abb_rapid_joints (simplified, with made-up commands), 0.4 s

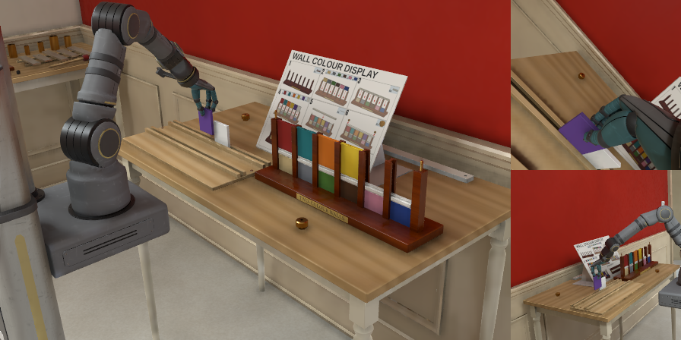R joints -21 24 14 100 -48 34 69, 513 235 889, 0 0 -100, 100 -1 0, 4, tips 12 32 105, 18 49 106, 3 49 106. Torso joints 470. Base. Camera -429 -1206 1461, 56 72 -41, 78 -63 -5
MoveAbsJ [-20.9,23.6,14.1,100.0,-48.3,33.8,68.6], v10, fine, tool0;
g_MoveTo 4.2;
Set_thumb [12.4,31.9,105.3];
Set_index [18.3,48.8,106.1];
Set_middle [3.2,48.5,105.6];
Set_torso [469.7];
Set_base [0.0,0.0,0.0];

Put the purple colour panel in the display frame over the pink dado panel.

MoveAbsJ [-5.3,6.5,16.0,107.1,-27.9,34.8,39.6], v300, fine, tool0;
g_MoveTo 0.0;
Set_thumb [11.8,39.0,103.2];
Set_index [17.9,45.8,105.4];
Set_middle [3.5,45.2,104.2];
Set_base [-0.1,0.3,0.0];
